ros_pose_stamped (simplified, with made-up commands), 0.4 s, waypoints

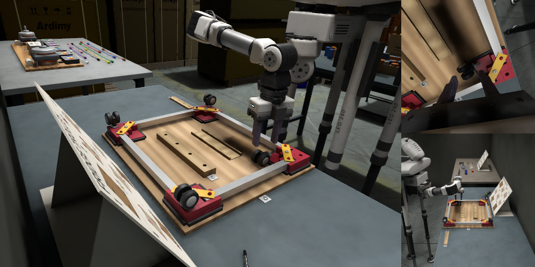R 498 230 76, 0 0 -100, -100 0 0, 49. Base. Camera 917 778 420, -34 -83 -45, -93 36 5
pose: {position: {x: 0.4976, y: 0.2299, z: 0.0758}, orientation: {x: 0.706, y: -0.708, z: 0.000, w: 0.000}}
gripper: {position: 0.0494}
base: {forward: 0.0000, left: 0.0000, turn_left: 0.000}

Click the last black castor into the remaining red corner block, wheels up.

pose: {position: {x: 0.4865, y: 0.2278, z: 0.0766}, orientation: {x: 0.416, y: -0.909, z: 0.001, w: 0.000}}
base: {forward: 0.0000, left: 0.0001, turn_left: 0.000}
